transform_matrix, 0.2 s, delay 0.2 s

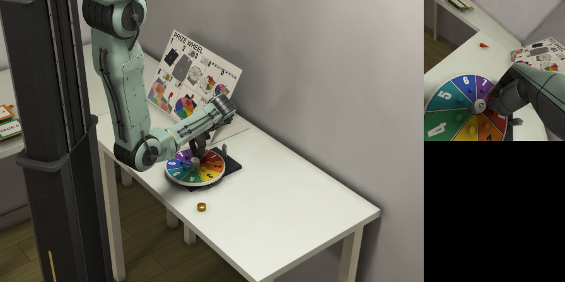R 128 414 58, 0 0 -100, -73 69 0, 0, tips 19 42 148, 22 68 150, 8 54 76, -13 51 67. Base. Camera 735 -1331 1367, -25 79 -56, 95 30 0
matrix: -0.687 -0.727 -0.002 0.128 -0.727 0.687 0.003 0.414 -0.001 0.004 -1.000 0.058; gripper: 0.000; thumb: 0.019 0.042 0.148; index: 0.022 0.068 0.150; middle: 0.008 0.054 0.076; ring: -0.013 0.051 0.067
base: 0.000 0.000 0.000

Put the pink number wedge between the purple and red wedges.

matrix: -0.682 -0.731 -0.002 0.127 -0.731 0.682 0.004 0.416 -0.001 0.004 -1.000 0.058; thumb: 0.019 0.044 0.147; index: 0.022 0.066 0.149
